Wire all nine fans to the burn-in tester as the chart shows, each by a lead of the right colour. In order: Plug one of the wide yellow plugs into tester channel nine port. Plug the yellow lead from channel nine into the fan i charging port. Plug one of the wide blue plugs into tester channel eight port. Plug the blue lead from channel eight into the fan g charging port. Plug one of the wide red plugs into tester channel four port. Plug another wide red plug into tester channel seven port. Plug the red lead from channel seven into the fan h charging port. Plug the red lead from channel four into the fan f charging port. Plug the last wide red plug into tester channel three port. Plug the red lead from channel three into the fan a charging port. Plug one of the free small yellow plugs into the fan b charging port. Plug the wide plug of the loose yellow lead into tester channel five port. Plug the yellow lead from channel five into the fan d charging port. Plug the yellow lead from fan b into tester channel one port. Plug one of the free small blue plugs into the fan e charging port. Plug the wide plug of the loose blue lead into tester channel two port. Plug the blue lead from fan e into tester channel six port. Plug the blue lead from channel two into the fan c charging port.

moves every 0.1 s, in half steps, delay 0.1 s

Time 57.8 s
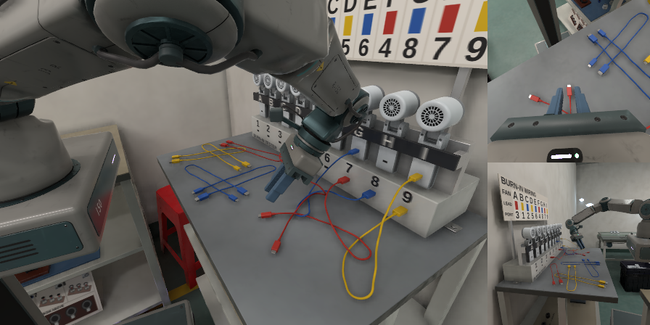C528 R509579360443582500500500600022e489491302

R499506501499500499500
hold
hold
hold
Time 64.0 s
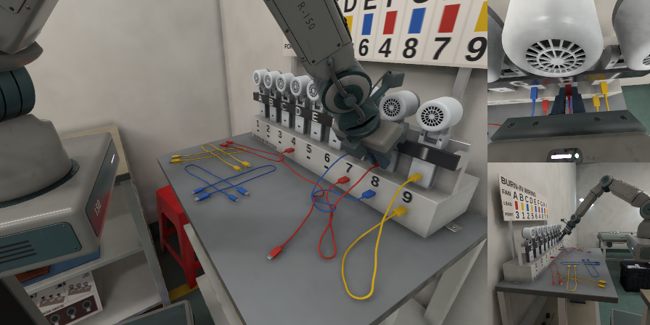C528 R569565364555578529547500412011e480456322

hold
R504500501
R499500499
R496500499
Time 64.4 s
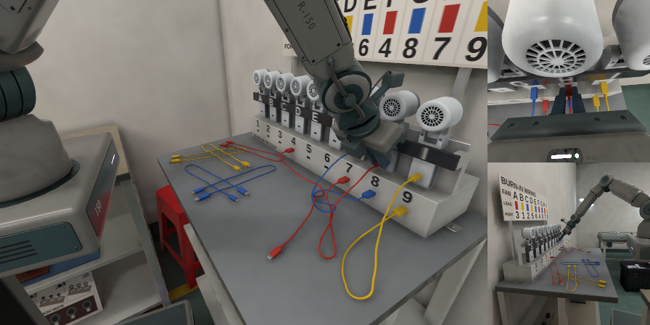C528 R569565364556578529546500411011e480456323

hold
R497500500
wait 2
R497500500500500500511
hold
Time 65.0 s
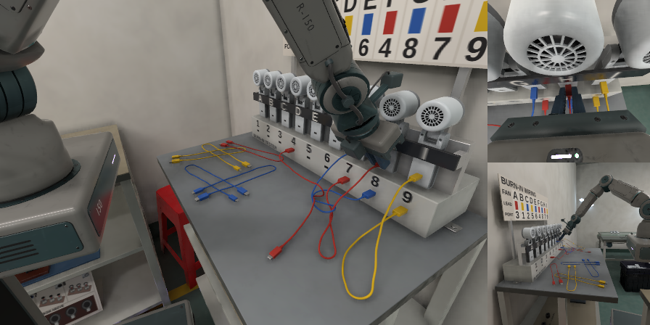C528 R569565364556577529546500411011e480455322

hold
hold
R491492494
R479480488
R456470477500504500500
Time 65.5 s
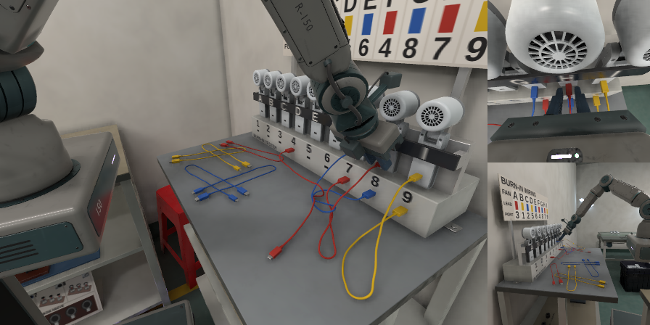C528 R568565363556577529546500411022e480455322

R429470464501512501500
R422482457500532503500
R433498457500558503500
R450512465500578503500e481458640
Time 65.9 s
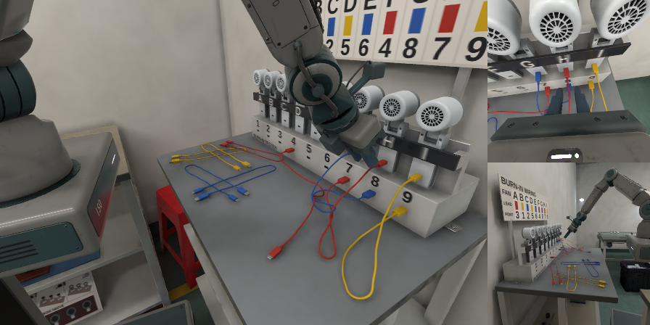C528 R556560356559577524537501407022e471445321

R459516468499588504500e487476660
R461514465497586503500e487492660
R466512469499576501500e485504647
R466514475499570501500e485516636
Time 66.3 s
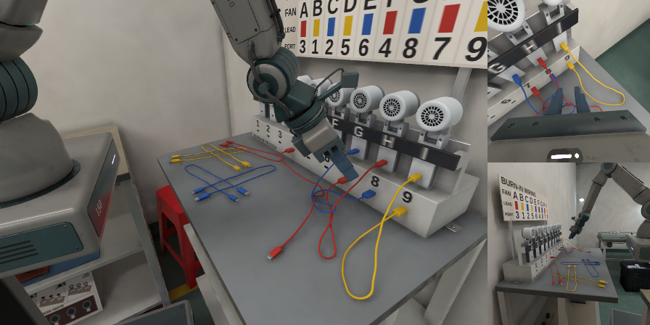C528 R547562349561579490483501401022e468439348

R470512476499566501500e487522610
R471510481500562500500e497518561
R469512481500560500500e509514517
R464512476500568503500e518514496
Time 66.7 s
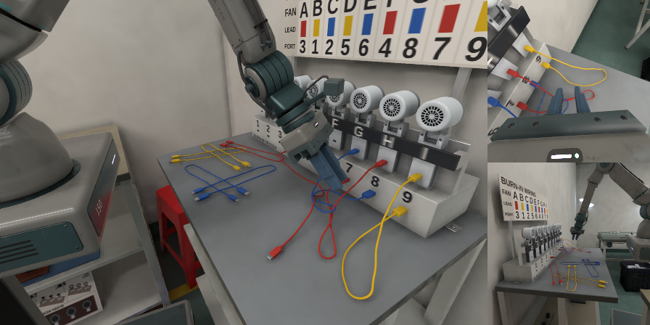C528 R540564345550579465441501419022e465442368

R454516475501580504500e524520490
R449518478503586503500e530526487
R447518477501588501500
R447516477501588501500
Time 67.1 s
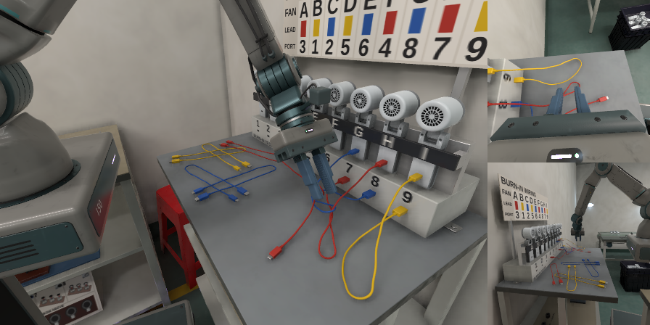C528 R532567340525580445409500459022e469446367

R447516479503588500500
R447516482503588500500
R447518482503588500500e535528447
R450522485503586500500e537528416
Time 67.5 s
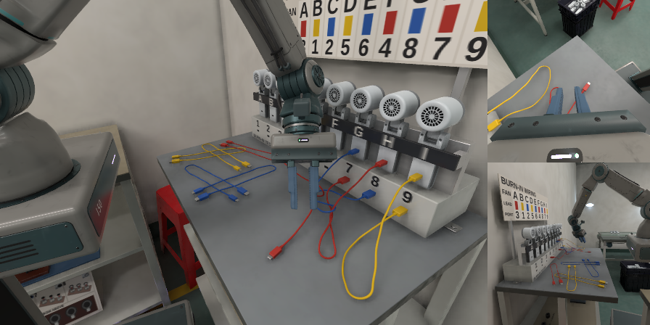C528 R521570336489581442402501519022e476451362

R452526487501582499500e535528395
R463532489501566499500e531532408
R474542495500544500500e527536432
R487538499501524501500e521532459
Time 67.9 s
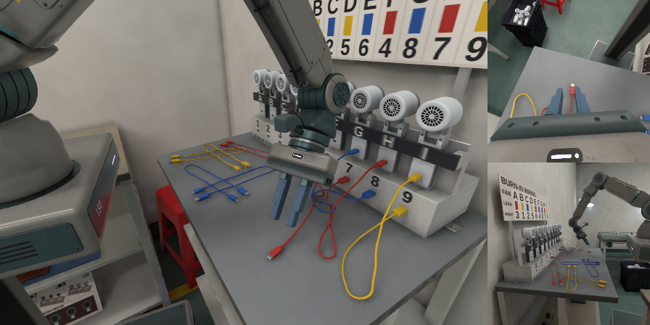C528 R512575333461582458427501568022e483457345

R496528501e514522474
R500512500e506510489
Re501502496
hold
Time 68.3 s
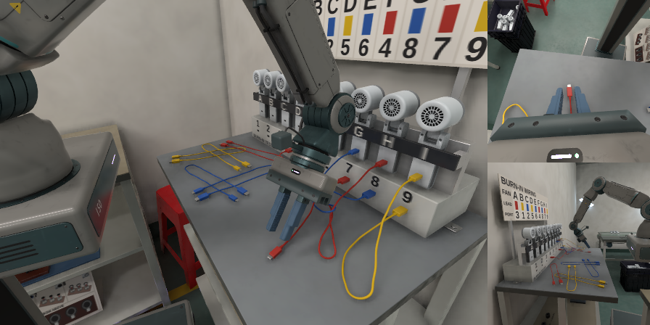C528 R510581333456582462435500576022e486462339

hold
hold
R497514497
R496528496500498500500
R494540494
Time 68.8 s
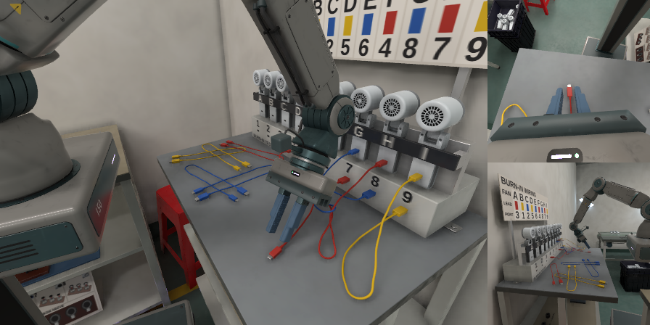C528 R510583333457582462434500575022e486462339

R497540497
R499532499
R500520500
R500512500
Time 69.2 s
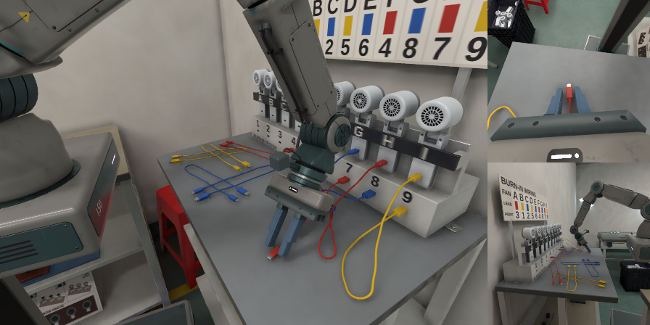C528 R509590332457582462434500575022e489467339

R500510500
R500508500
R500506500
hold
R500506500501498499478
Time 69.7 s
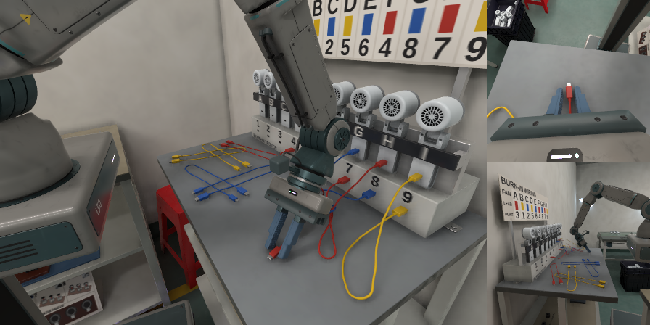C528 R509591332457582462434500575022e490469339

hold
hold
R500506500500500500500
hold
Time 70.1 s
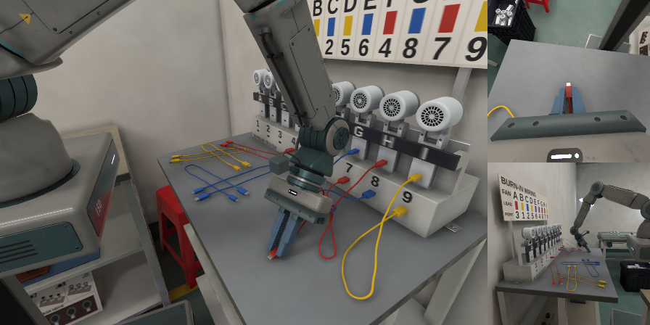C528 R509591332458582462433500574011e490468339

hold
R500488500
R500464500
R501430504500490500500
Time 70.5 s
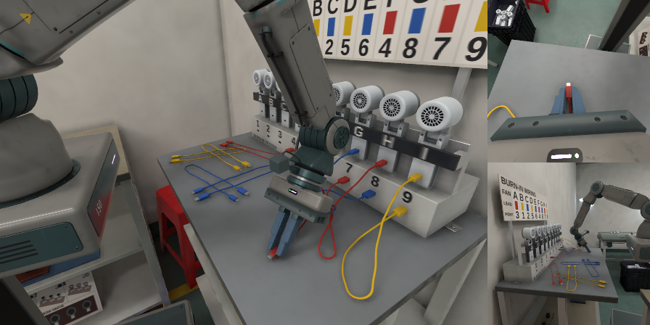C528 R509590332457582461433500574011e489468339

R506414511500474500500
R514426522500450500500
R519450532499432501500
R523472539497420500500
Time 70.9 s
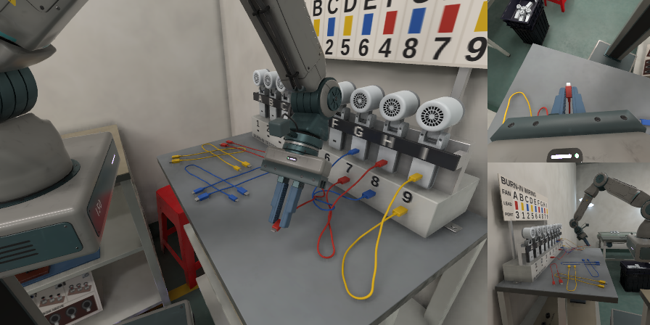C528 R511575335468582453418500557011e483457341

R526480542497416500500
R526482545500416500500
R527484546500416500500
R529484548500416500500
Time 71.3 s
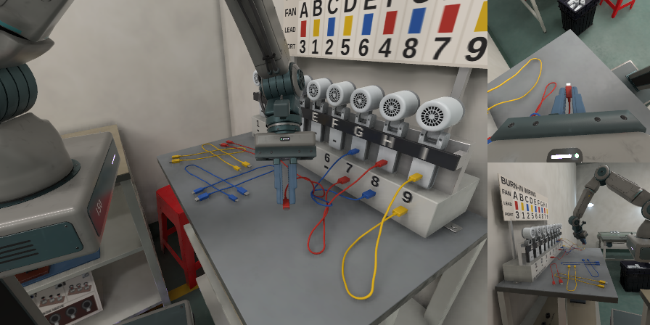C528 R516571344499582442400500502011e478450349

R530484552499416499500
R533484555499418499500
R535484559500418500500
R538484562500418500500
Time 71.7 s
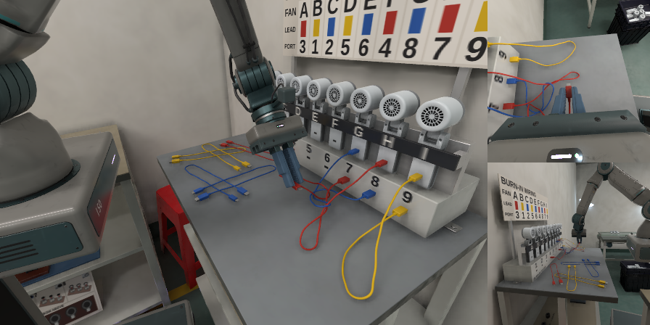C528 R523568354531581450415500447011e472444354

R539484563500418500500
R540484565501418499500
R540484565501418499500
R541484567501418499500
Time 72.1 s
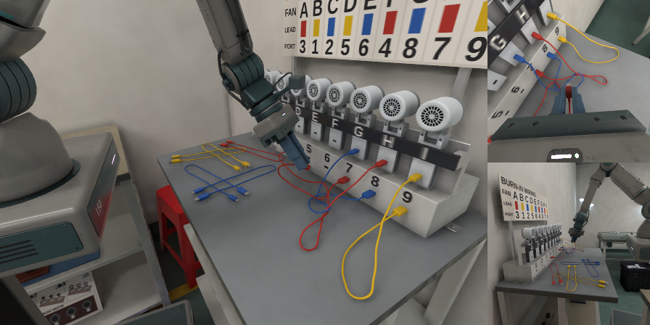C528 R531565367553581475458500409011e467440354

R539484569500418500500
R539484569501418499500
R539484566501420499500
R538490559501430499500
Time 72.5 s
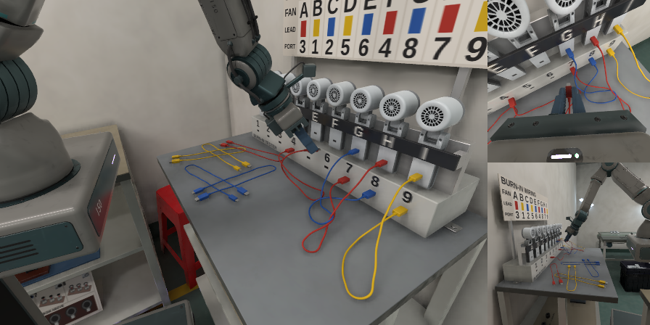C528 R538562381558581508514500401011e467438350

R537500553501444499500
R537514542501466499500
R537522528
R531518517
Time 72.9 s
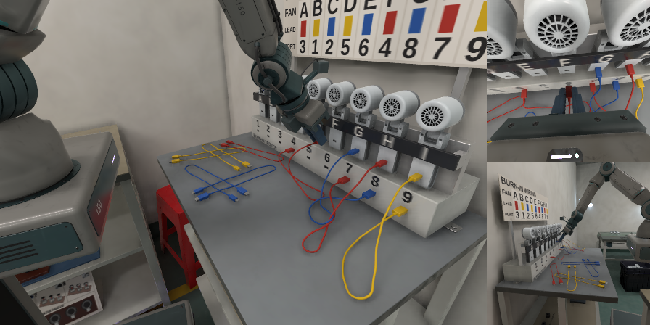C528 R545563391553581527546500411011e472443343

R521508510500500500500
hold
R503500500
hold
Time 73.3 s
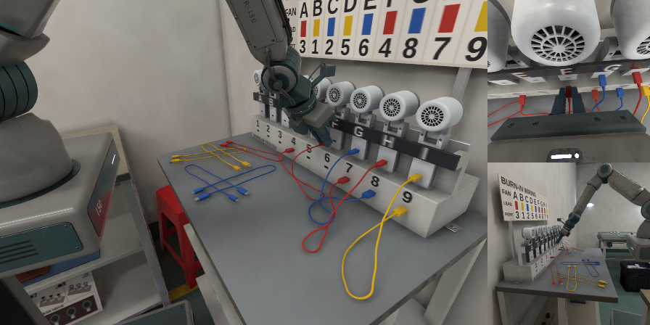C528 R549564393552581528546500411011e475446345

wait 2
R504500501
R510498504
R517500508
R520504511
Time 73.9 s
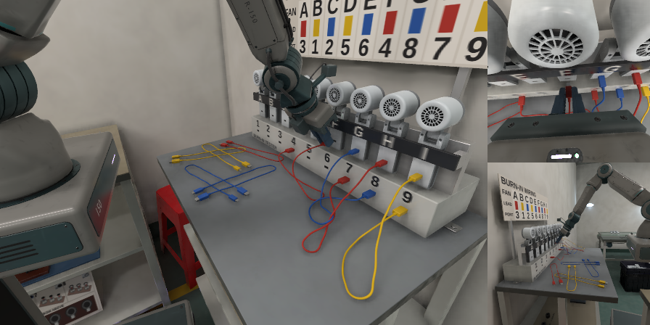C528 R550564393552581527546500411011e475447346

R520504511
R523500511
R521500510
R518500507
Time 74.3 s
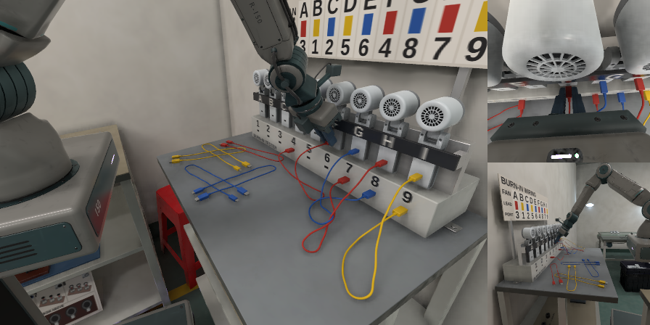C528 R552565395551581528547500412011e476448350

hold
hold
R504500501
R497500497
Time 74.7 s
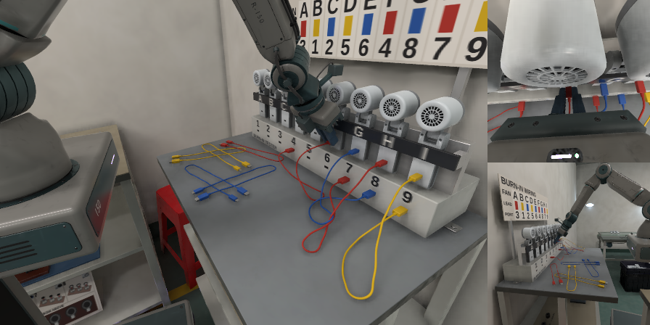C528 R553565395551581527547500412011e476448351

hold
R497500497
hold
hold
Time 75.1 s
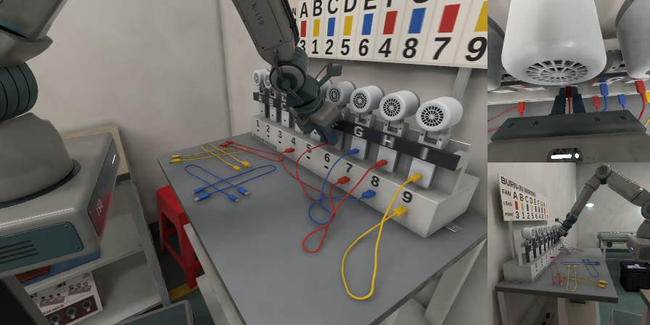C528 R553565395553580528546500411011e476448349

R497498497500500500511
hold
hold
hold
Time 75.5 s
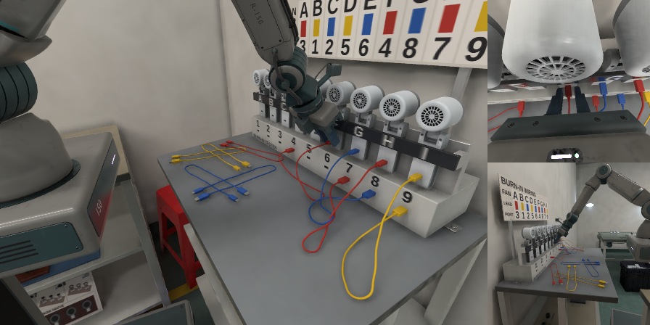C528 R553564395553580528546500411022e476448348

R491494497
R479482490
R460472481
R442470474500498500500
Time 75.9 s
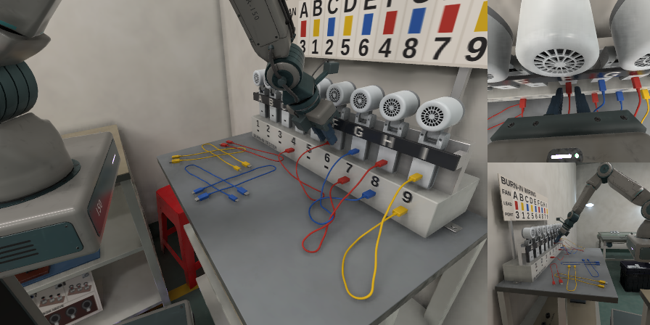C528 R550562393553580528546500411022e475446347

R428480488500486500500
R421492518500468500500
R421506552499452501504
R425514575499442501500
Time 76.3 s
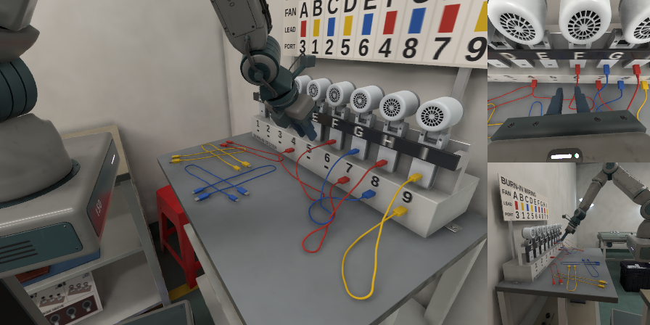C528 R536559393549580535558500419023e469440338

R426518584500436503500
R428518586501434501500
R428518583500434500500
R426518584500434500500
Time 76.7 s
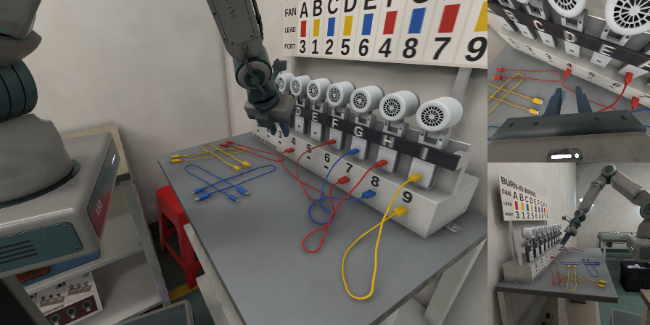C528 R521562410529581551587500451026e473445333

R425518583499434501500
R428518580499434501500e530536529
R428516580500436500500e529536539
R426516579500436500500e527538546
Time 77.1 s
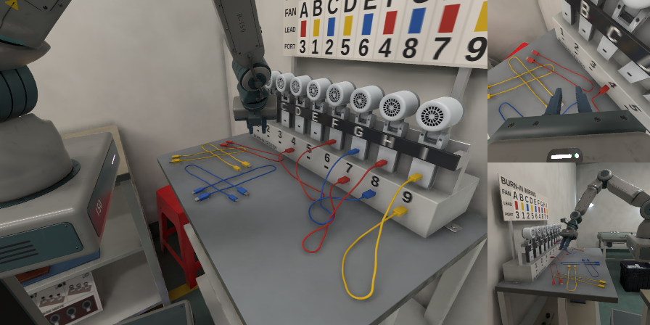C528 R506566426503582558600500495026e480452337

R425518577500436500500e526542553
R426518576499434501500
R427518575499436501500
R429518573500436500500
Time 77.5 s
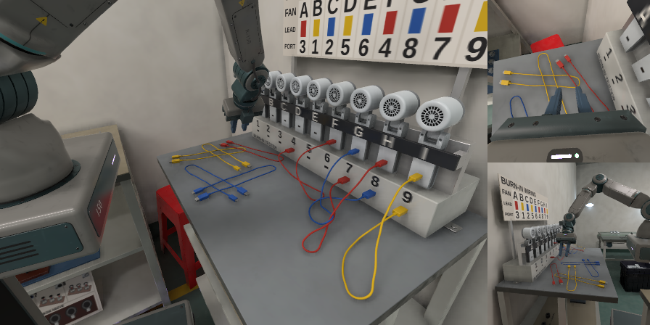C528 R491570442477582553592500539026e485460348

R435522573500438500500
R442528571500440500500
R460534561499452499500
R484540545500468500500
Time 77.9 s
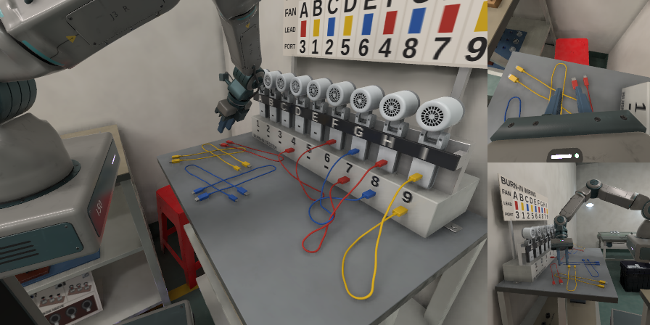C528 R478575457457582538567501574026e488471363

R505536527500484500500
R510528513
R507514504
hold
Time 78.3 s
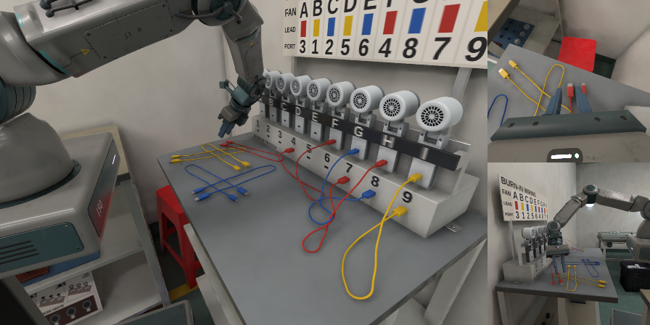C528 R477581462453582533559501581026e489481372

hold
hold
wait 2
R499512501
R497526500500502500500
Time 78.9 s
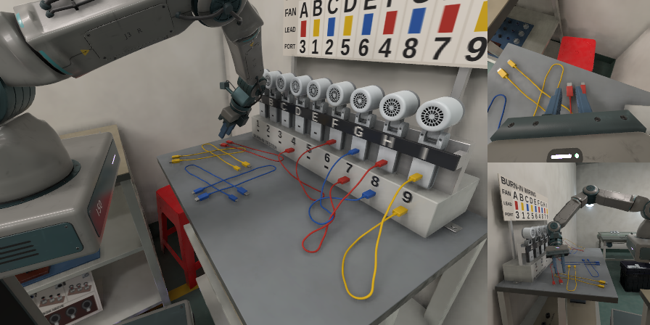C528 R478582462453582533559501581026e489481372

R496538501
R497540500
R499532501
R500522500
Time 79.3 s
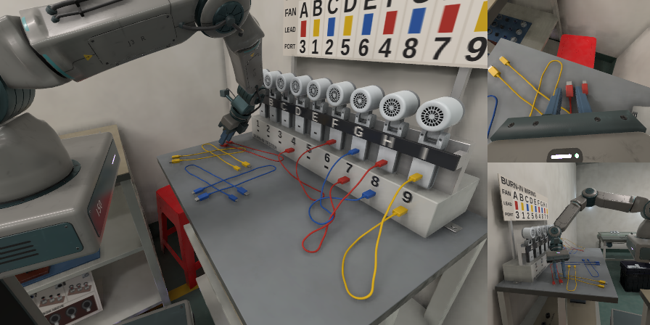C528 R477589462454582534560501580026e490486374

R500512500501502499500
R501510499
R501506499
R500504500
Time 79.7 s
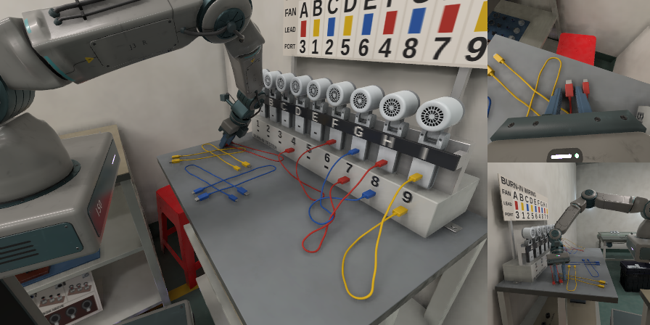C528 R477592462454582535560500580026e490488374

R500504500500500500474
hold
hold
hold
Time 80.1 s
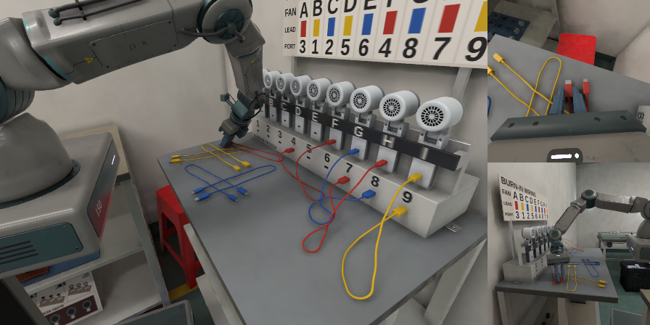C528 R477592462454582535560500580015e490488374

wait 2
R500484500
R501460499
R507430496500512500500
R514418488500526500500
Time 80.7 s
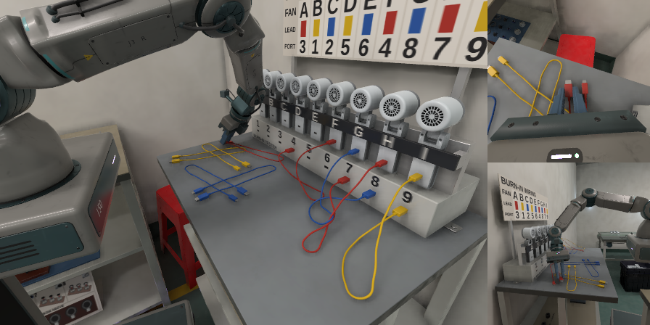C528 R477587462454582535561500579015e490486373

R528432480500550500500
R539460474500568500500
R548484468501580501500
R552492464501584501500
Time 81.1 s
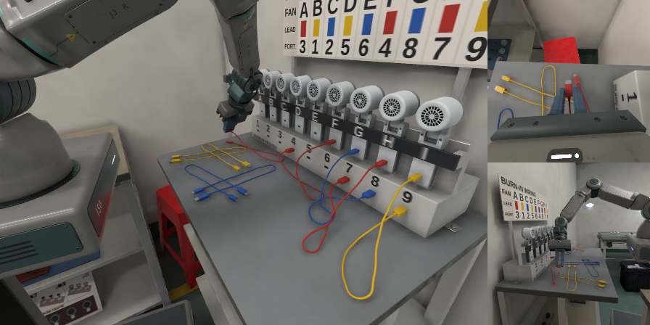C528 R484575458471582549586500551015e487470365

R552494461500584500500
R553494460500584500500
R552496458500584500500
R553498457500584500500
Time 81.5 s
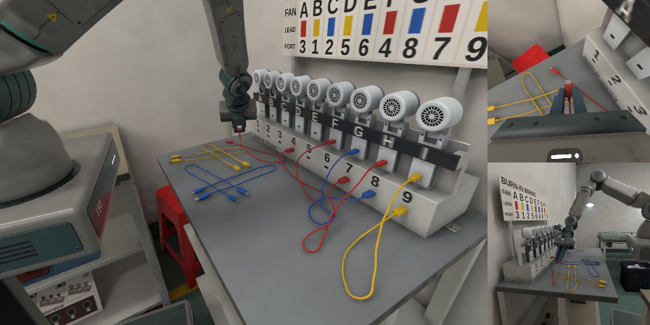C528 R494574450502582558600501495015e482459361

R553496454499584499500e457458542
R553496454499586499500
R552496453499584499500
R547500454500580500500
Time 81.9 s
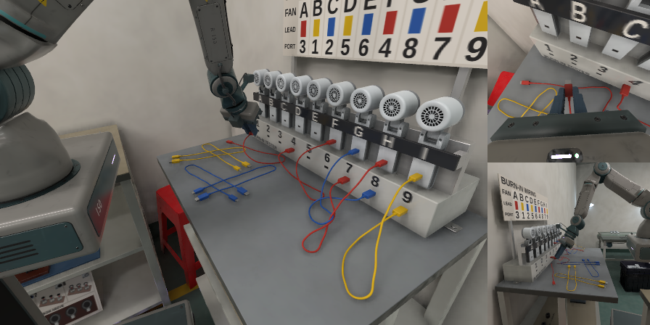C528 R505573440534582546580501440015e474451367

R543516464500568500500
R539534477499550499500e501526545
R537546497499528499500
R534544508
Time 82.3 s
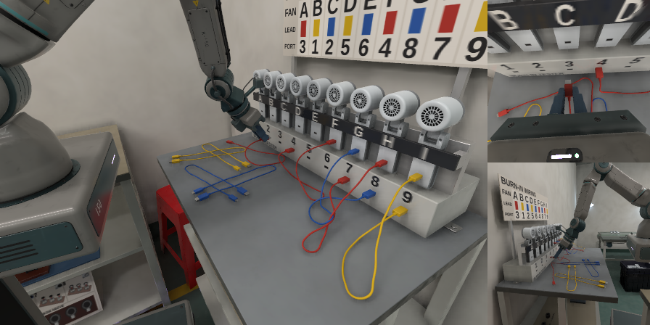C528 R514577434551581528548500412015e469450377

R526528514
R517512511
R509502506
hold
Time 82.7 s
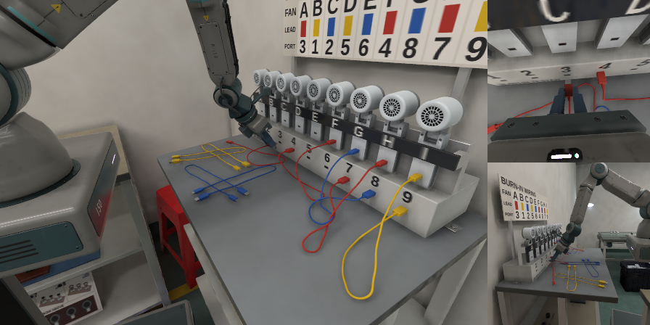C528 R519582436552581527546500411015e472457381

hold
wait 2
R504498504
R510498507
R514502508
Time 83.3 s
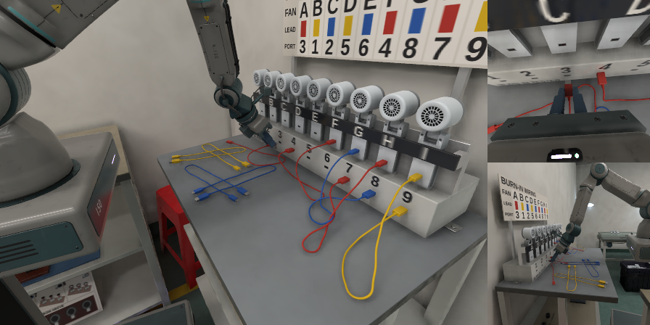C528 R519582436552581527546500411015e472457381

R517506508
R523502511
R527500512
R524500512
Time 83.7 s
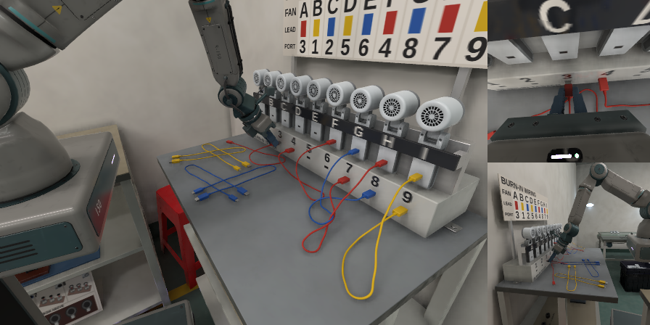C528 R522583438551581527546500411015e472458383

hold
hold
R504500501
R497500497
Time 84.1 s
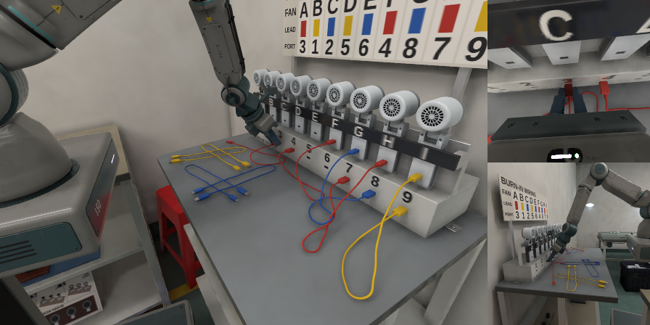C528 R523583439551582526546500411015e471458384

R496498496
hold
R497498497
hold
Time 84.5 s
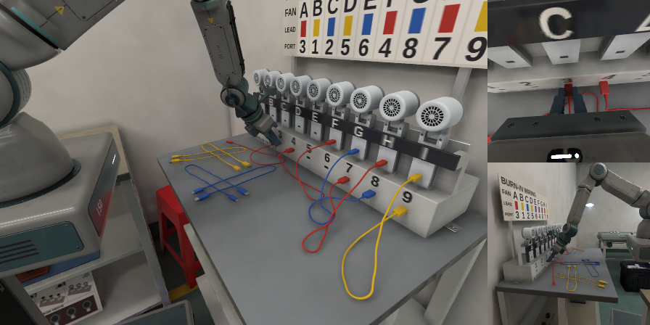C528 R523583439552581527547500411015e472458383

hold
R497498497500500500511
hold
hold
hold
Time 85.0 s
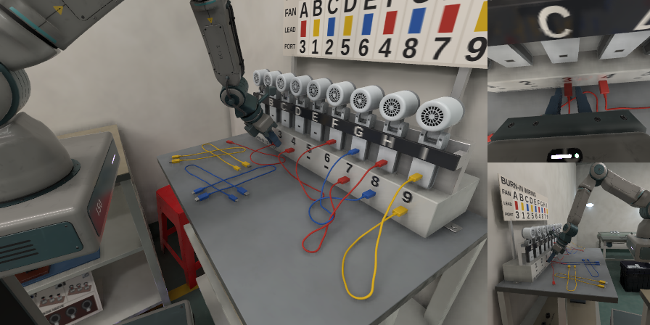C528 R523582438552581527546500411026e472458382

R493492496
R480478489
R464458482
R447440477499498501500
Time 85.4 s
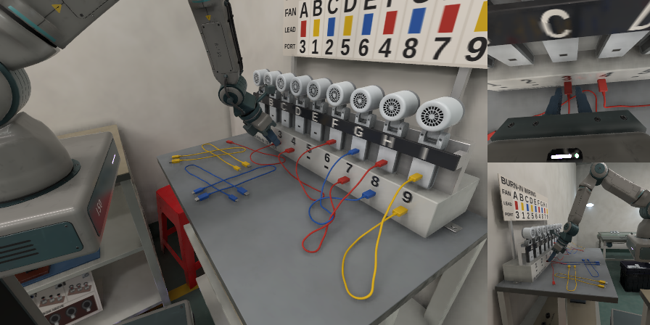C528 R521581437552581527546500411026e471456382

R440438487499486501500
R438454509500464500500e482458458
R444478535500442500500e512488453
R451496553500426500500
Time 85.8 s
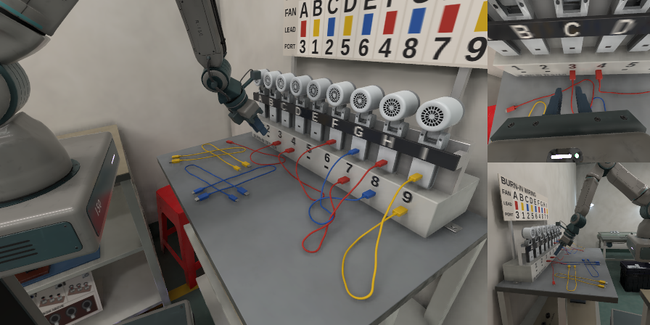C528 R510570436548581532556500417026e465445376

R451506564499418501500
R454510567499416501500
R454512564500416500500
R453512563501416501500
